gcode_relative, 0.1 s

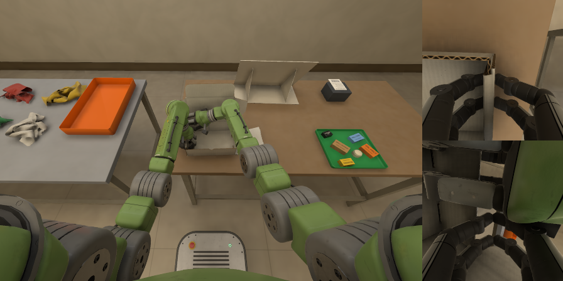R 645 136 100, 6 87 -49, -17 49 86, 0, tips 19 -5 146, 18 7 146, -18 7 146, -18 -6 146. L 567 125 29, 0 -3 -100, -3 100 -3, 3, tips 18 7 141, 18 -11 142, -18 -11 143, -18 7 141. Base. Head 0 55. Camera 107 0 737, 57 0 -82, 0 -100 0

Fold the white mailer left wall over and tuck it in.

T1 G91 G1 X0.1 Y0.1 Z-0.4
T1 M100 (thumb) 0.0 -2.3 0.5
T1 M100 (index) 0.0 3.1 1.0
T1 M100 (middle) 0.0 2.4 1.0
T1 M100 (ring) 0.0 -2.9 1.0
T2 G91 G1 X0.0 Y0.0 Z0.0 A0.0 B0.0 C0.0 S0.0
T2 M100 (thumb) 0.0 1.7 1.2
T2 M100 (index) 0.0 -1.4 1.5
T2 M100 (middle) 0.0 -1.2 1.7
T2 M100 (ring) 0.0 1.9 2.1
